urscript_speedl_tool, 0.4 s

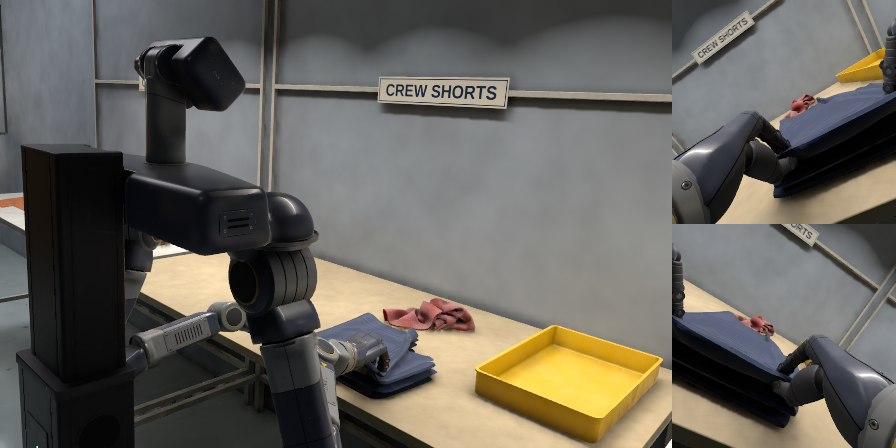R 103 550 1166, 31 78 55, 55 -61 57, 3, tips 16 33 124, 22 51 126, 8 52 126, -13 49 123, -28 49 110. L -33 551 1296, 53 78 33, -54 61 -57, 3, tips 18 -32 124, 22 -51 126, 4 -50 125, -13 -45 121, -28 -49 110. Base. Camera 612, 1 20 98, 100 -6 0

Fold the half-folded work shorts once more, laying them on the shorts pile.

speedl(in_tool([-0.001, 0.002, -0.002, 0.00, 0.00, 0.00]), a=5) # right
rq_move(222) # right
set_thumb([-0.011, -0.116, 0.045]) # right
set_index([0.010, 0.111, 0.033]) # right
set_middle([-0.002, 0.082, 0.017]) # right
set_ring([-0.002, 0.066, 0.002]) # right
set_little([-0.003, 0.056, 0.002]) # right
speedl(in_tool([0.000, -0.004, -0.004, 0.00, 0.00, 0.00]), a=5) # left
rq_move(219) # left
set_thumb([-0.011, 0.113, 0.042]) # left
set_index([0.009, -0.109, 0.031]) # left
set_middle([-0.001, -0.072, 0.012]) # left
set_ring([-0.002, -0.076, 0.007]) # left
set_little([-0.003, -0.060, 0.002]) # left
set_base([0.000, 0.000, 0.000])
